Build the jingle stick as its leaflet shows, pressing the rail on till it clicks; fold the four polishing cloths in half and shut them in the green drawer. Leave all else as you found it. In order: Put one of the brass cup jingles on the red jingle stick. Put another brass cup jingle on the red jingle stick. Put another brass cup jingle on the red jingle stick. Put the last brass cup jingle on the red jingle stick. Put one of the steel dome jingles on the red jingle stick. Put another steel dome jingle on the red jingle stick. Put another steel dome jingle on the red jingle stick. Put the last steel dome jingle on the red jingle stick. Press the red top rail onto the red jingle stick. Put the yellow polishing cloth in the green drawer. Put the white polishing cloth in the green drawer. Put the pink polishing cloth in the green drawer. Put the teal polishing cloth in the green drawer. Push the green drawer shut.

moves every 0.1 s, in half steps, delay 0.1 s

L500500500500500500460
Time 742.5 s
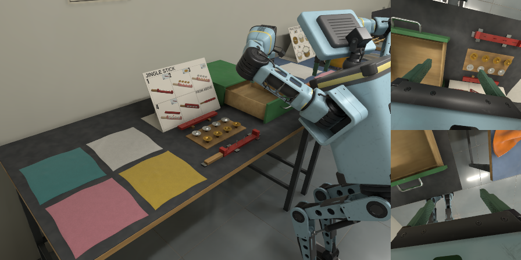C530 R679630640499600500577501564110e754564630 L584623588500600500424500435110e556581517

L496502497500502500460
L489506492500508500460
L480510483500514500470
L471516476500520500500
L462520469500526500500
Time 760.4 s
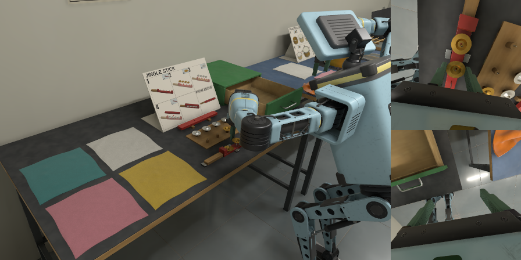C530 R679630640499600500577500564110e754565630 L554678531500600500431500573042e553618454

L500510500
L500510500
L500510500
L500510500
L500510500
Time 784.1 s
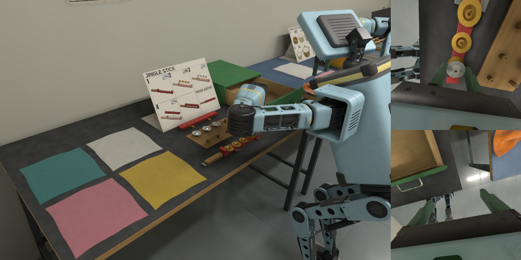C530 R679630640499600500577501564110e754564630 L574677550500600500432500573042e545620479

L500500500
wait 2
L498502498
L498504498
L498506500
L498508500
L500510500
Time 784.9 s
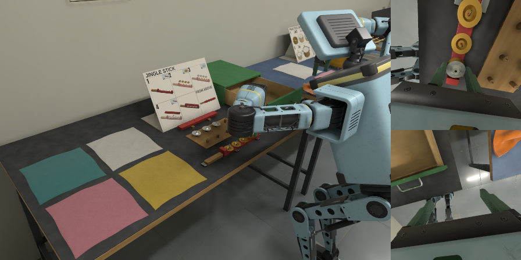C530 R679630640499600500577500564110e754564630 L574677550500600500432500573042e545621478

L500510500
L500508500
L500508500
L500510500
L500510500
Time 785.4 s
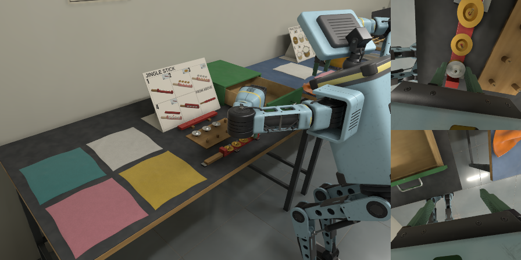C530 R679630640499600500577500564110e754564630 L574680550500600500432500573042e545622478

L500510500
L500500500
hold
hold
hold
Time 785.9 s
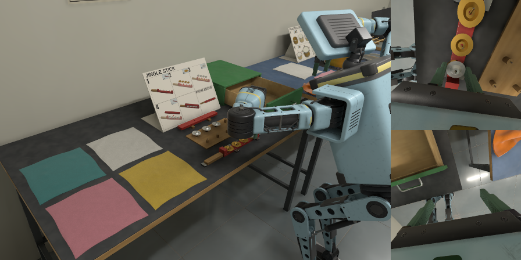C530 R679630640499600500577500564110e754564630 L574681550500600500432500573042e545622478

hold
hold
L500500500500500500516
hold
hold
hold
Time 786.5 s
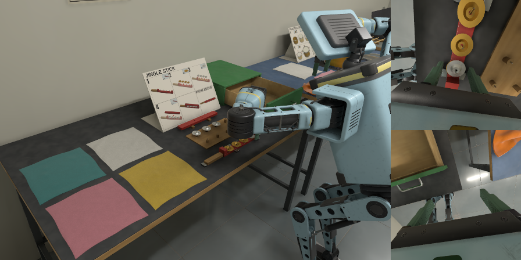C530 R679630640499600500577500564110e754564630 L574681550500600500432500573058e545622478

L500498500
L500490500
L500478500
L498464502
L493454505
L473460519
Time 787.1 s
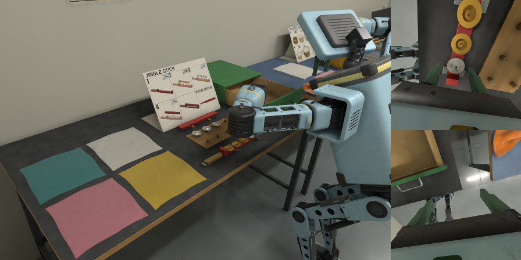C530 R679630640499600500577500564110e754564630 L573676550500600500432500573058e545620478

L451476532
L440490539
L438498538
L438500538e497494526
L438500540
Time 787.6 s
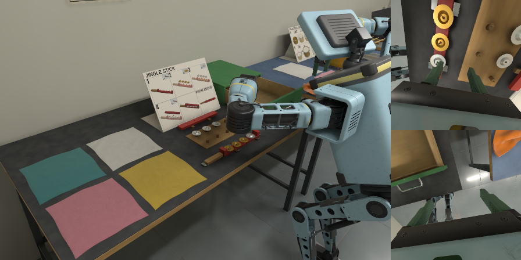C530 R679630640499600500577500564110e754564630 L561670558500600500432501573058e544619483

L438500540
L438500540
L438500540
L438502540
L443512537
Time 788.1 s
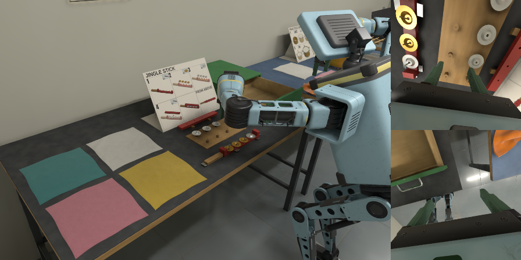C530 R679630640499600500577500564110e754565630 L544670569501600499432501573058e544619492

L451524532
L471538518e502506518
L489542507
L498534502
L500524500
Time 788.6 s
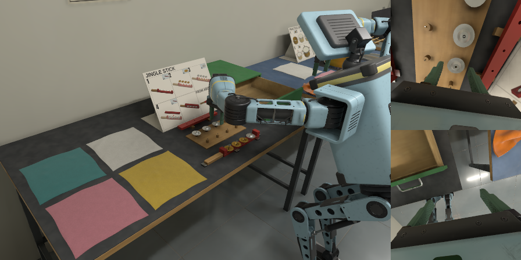C530 R679630640499600500577500564110e754564630 L534678576500600500432501573058e544621499

hold
L500504498
hold
hold
L500500500500500500495
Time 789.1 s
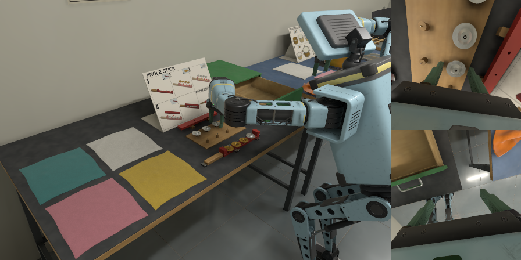C530 R679630640499600500577500564110e754565630 L534681576500600500432500573058e544622499

hold
L500500500500500500495
hold
L500500500500500500495
hold
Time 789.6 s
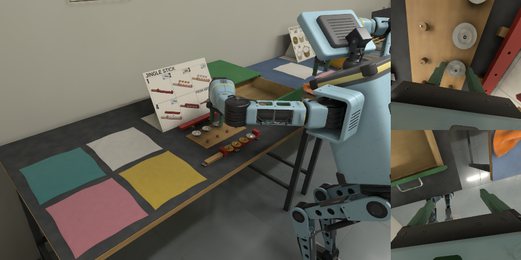C530 R679630640499600500577500564110e754565630 L534681576500600500432500573044e544622499

L500500500500500500495
hold
hold
hold
L500490500500500500495
L500478500
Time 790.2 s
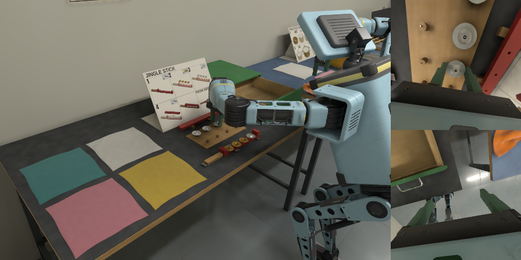C530 R679630640499600500577500564110e754565630 L534681576500600500432500573042e544622499

L502462500
L504454497
L516458482
L531472464
L540484453
